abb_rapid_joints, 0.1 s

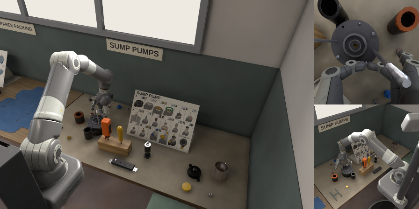R joints -20 54 -13 80 3 67 -76, 653 165 84, -15 10 -98, 56 83 0, 1, tips 0 -14 158, 30 95 177, 0 10 160, -30 95 176. Torso joints 787. Base. Camera -296 -571 1029, 76 28 -59, 37 -93 4
MoveAbsJ [-20.3,53.7,-12.7,79.7,3.1,66.5,-75.6], vmax, fine, tool0;
g_MoveTo 1.4;
Set_thumb [0.0,-14.3,158.2];
Set_index [30.3,94.8,176.6];
Set_middle [0.0,10.4,160.2];
Set_ring [-30.3,94.9,176.0];
Set_torso [786.6];
Set_base [0.0,0.0,0.0];

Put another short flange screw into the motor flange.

MoveAbsJ [-20.2,54.1,-12.5,79.6,3.3,66.1,-75.6], vmax, fine, tool0;
g_MoveTo 0.0;
Set_thumb [0.0,-10.8,156.0];
Set_index [30.3,94.7,176.6];
Set_middle [0.0,4.9,157.1];
Set_ring [-30.3,94.8,176.0];
